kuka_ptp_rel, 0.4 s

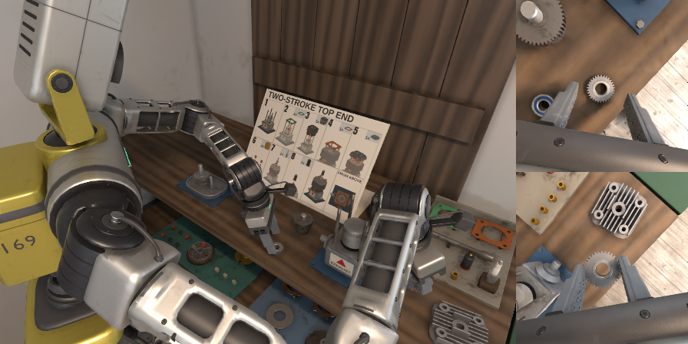R joints 62 55 -54 96 -120 88 45, 537 -331 153, 36 -8 -93, -22 -98 0, 42. L joints 71 18 -93 106 -125 75 54, 401 -29 41, 25 -19 -95, -61 -80 0, 60. Torso joints 406. Base. Camera 92 -570 679, 37 74 -57, 89 -45 -1

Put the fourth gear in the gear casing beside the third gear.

R: GRIP(31.8)
L: PTP_REL {A1 -0.80, A2 -0.36, A3 -0.48, A4 -1.40, A5 -0.67, A6 -0.94, A7 -0.64}
